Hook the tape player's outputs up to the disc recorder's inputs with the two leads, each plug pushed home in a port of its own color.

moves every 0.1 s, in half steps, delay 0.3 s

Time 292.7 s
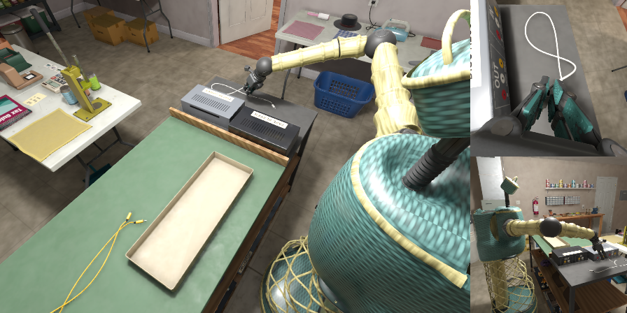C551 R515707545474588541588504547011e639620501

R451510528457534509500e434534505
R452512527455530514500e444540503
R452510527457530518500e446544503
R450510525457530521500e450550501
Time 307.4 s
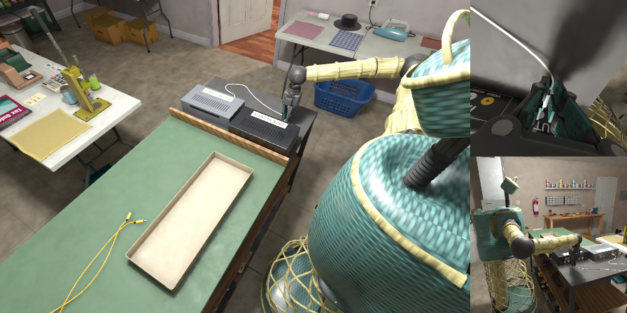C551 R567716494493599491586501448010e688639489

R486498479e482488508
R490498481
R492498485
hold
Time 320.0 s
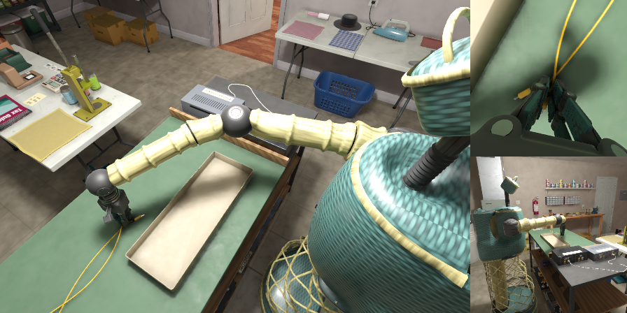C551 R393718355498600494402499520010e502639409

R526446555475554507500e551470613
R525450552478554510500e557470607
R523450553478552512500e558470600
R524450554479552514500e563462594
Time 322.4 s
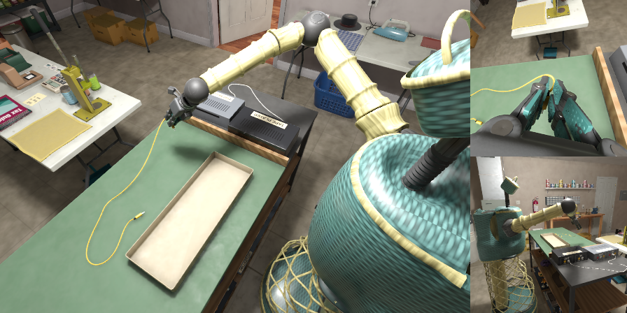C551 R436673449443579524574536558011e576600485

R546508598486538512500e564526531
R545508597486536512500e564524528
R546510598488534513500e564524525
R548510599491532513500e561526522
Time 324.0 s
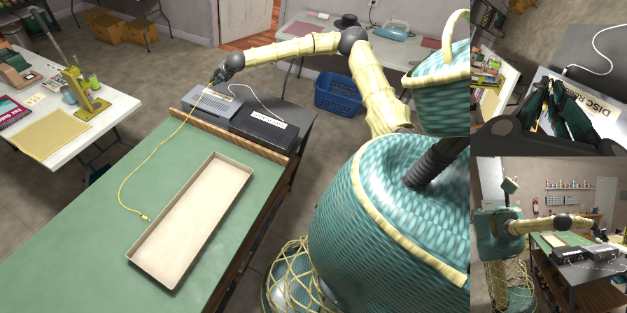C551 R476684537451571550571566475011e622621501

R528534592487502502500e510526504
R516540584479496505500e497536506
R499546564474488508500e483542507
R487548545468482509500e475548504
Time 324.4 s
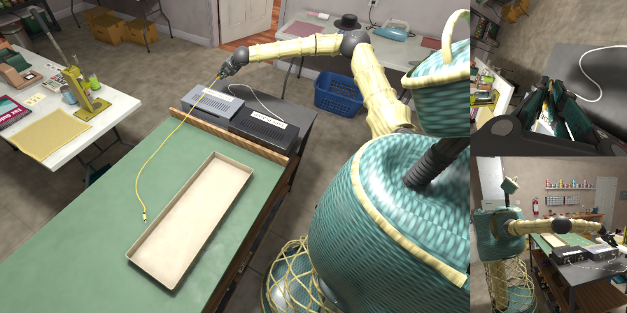C551 R484690559455573550569565467011e624625502

R474546525464476510500e462564503
R464544508461472513500
R457546497460472512500
R457542494460472512500
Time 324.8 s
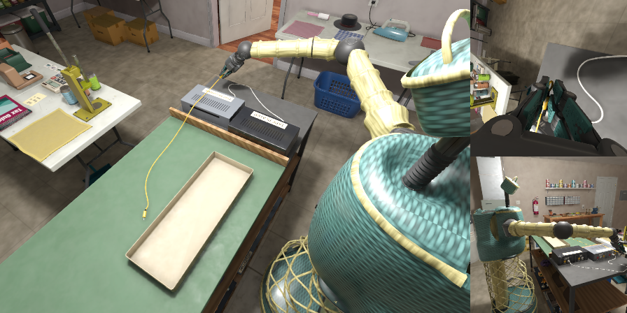C551 R483700572447580528569560460011e619636503

R460536491464474513500
R470526492474482511500
R483516495483490507500
R490504496493496502500
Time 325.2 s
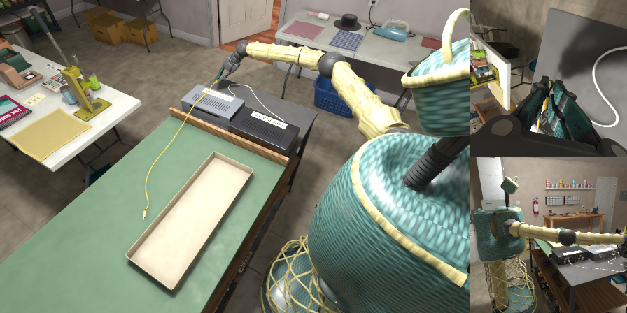C551 R474710572437577490573554458011e599652501

hold
hold
hold
hold
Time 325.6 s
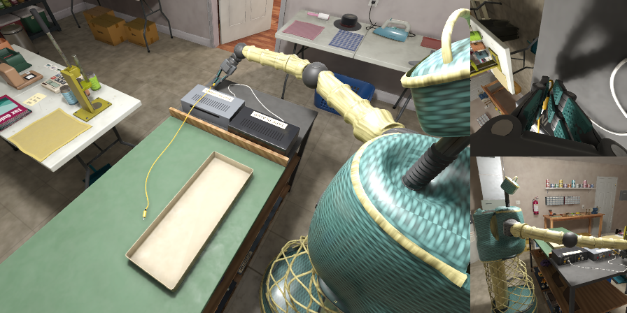C551 R471713571435573477574552457011e590657498

hold
R501496499
hold
hold
R503498500
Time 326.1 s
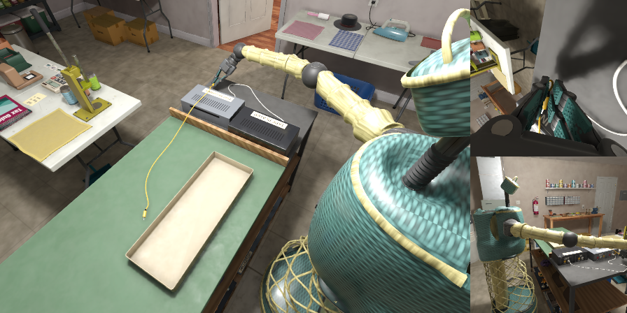C551 R471713571435573477574552457010e590656498

hold
hold
R496500496503502497500
R494502495507506493500
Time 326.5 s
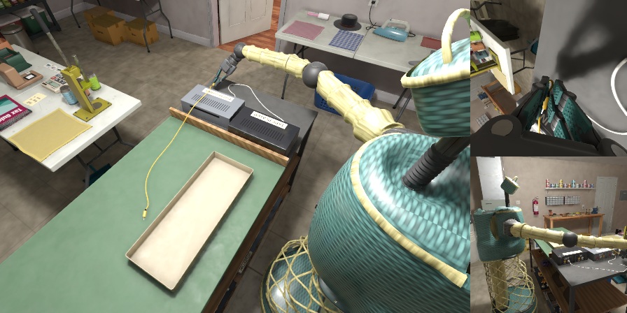C551 R471713572435573477574552457010e591656498

R493500493511508485500
R491500492514512478500e504474501
R487502491517514475500e494468500
R485504489518514474500
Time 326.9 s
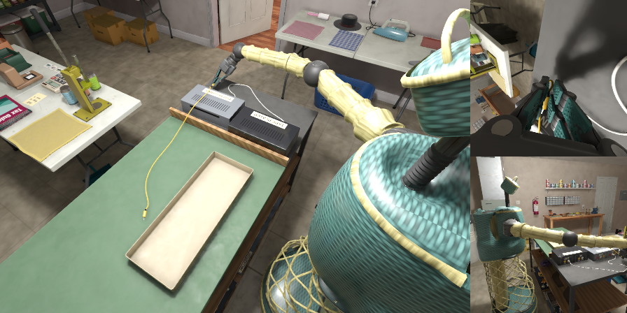C551 R470713571439577483575550456010e592653499

R487500491520514472500
R488500489521514471500
R488502489523512472500
R487502488521510473500
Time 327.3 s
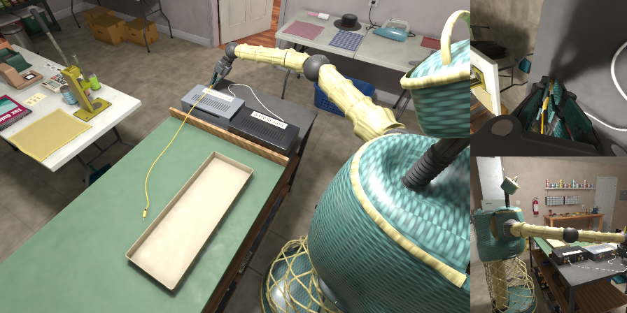C551 R467714569455589500579540454010e589645498

R487502488517508478500
R485500484512506484500
R488500481
R489498479e496498499
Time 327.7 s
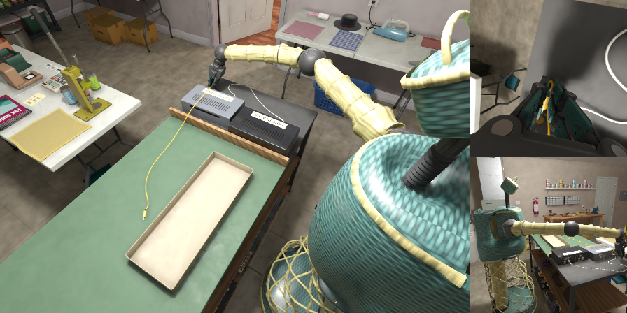C551 R465715567473595517582532453010e580637495

R492498482e499500501
R492500485500500500500e497500500
R494498492
hold
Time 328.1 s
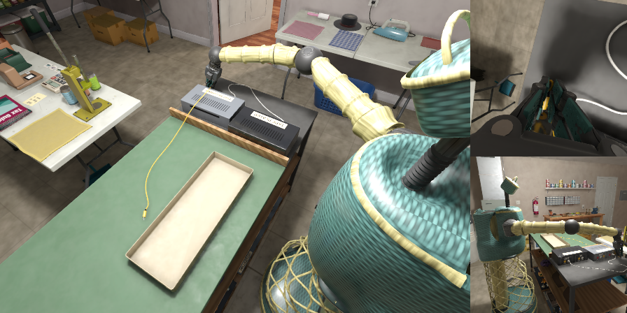C551 R462715563477595520583530453010e578636494

hold
R494498492
R491500484
R489502482
R491504484
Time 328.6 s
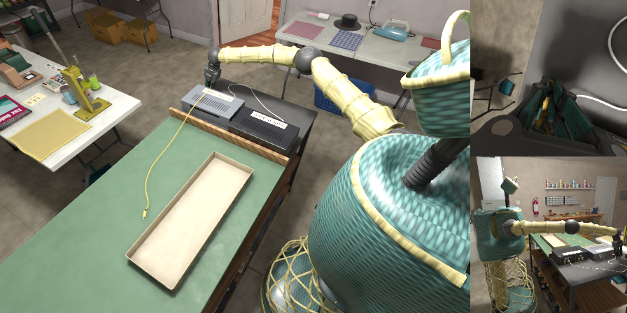C551 R462715563477595520583530453010e578636494

R492504488
hold
R492504490
hold
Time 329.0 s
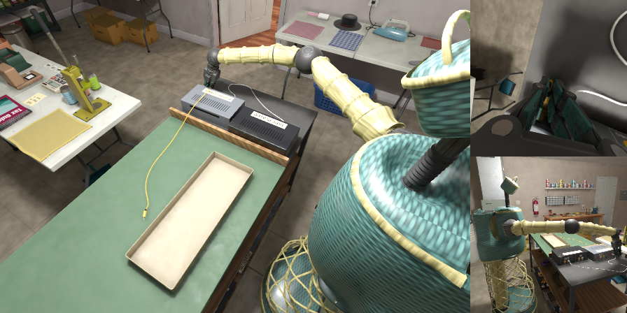C551 R461715560477595521582530452010e578635494

hold
R496500496
R497498500
R497498500
R497498500
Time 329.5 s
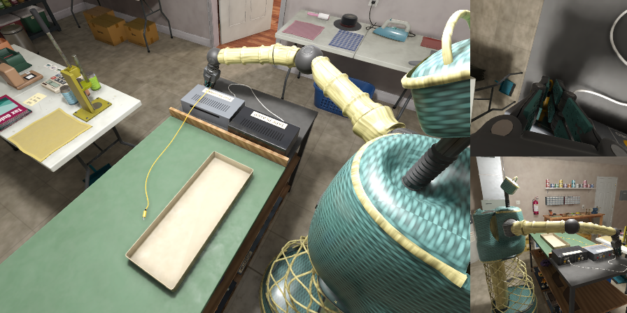C551 R461715560477595520583530453010e578635493

R500498500
hold
R500498500500502500512
hold
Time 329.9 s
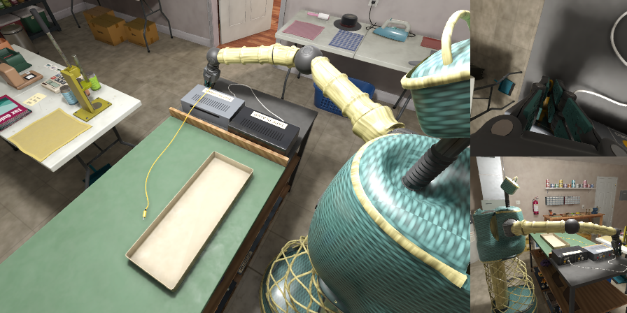C551 R461715560477595520583530453010e577635493

hold
hold
R501496499
R508484500
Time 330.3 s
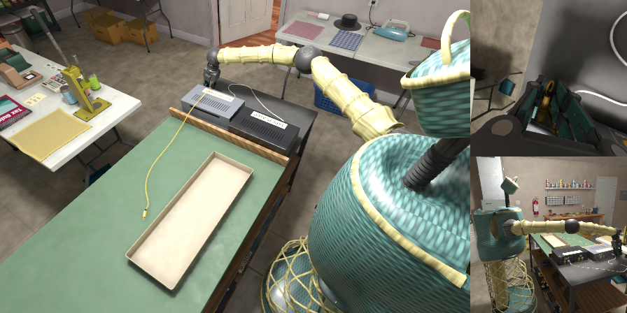C551 R461715561477595520583530452023e577635493

R518472500499498501512
R526468507492496509500
R526472513484494518500e556516521
R522484517480490525500
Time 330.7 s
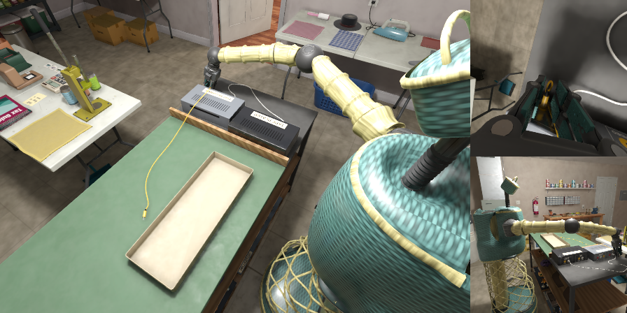C551 R463712561477595520583530453027e580633494

R520494523477488528500
R518496522477486528500
R519494520477486528500
R522494520479486527500
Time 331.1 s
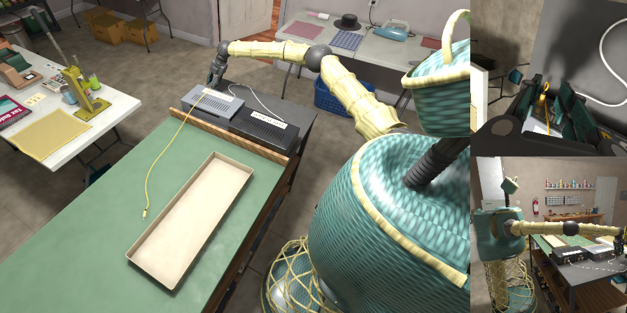C551 R468708565460592504580537454035e591638499

R519494520480486525500
R512496514485488519500
R507498507491492513500
R504498501
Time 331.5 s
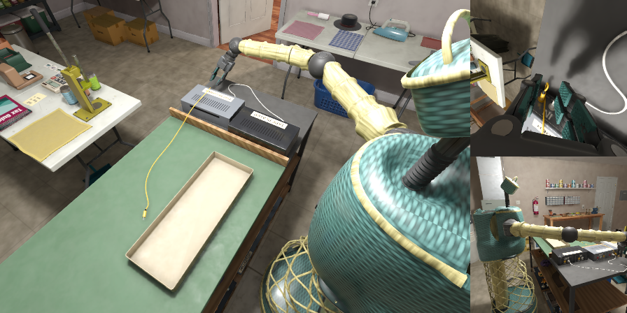C551 R473707570443581485577546456035e596648500

hold
hold
R499498499
R497498497
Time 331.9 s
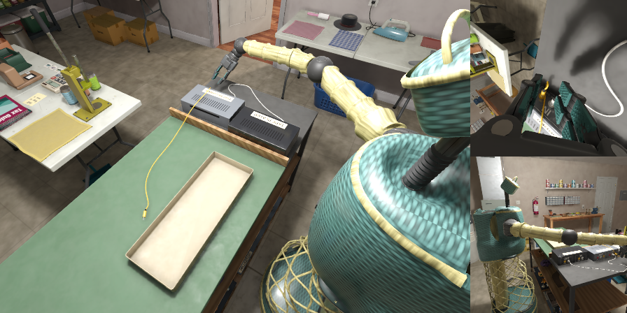C551 R474707571439577479576548456035e595650500

hold
R496498496
R496498496
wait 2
R505484491
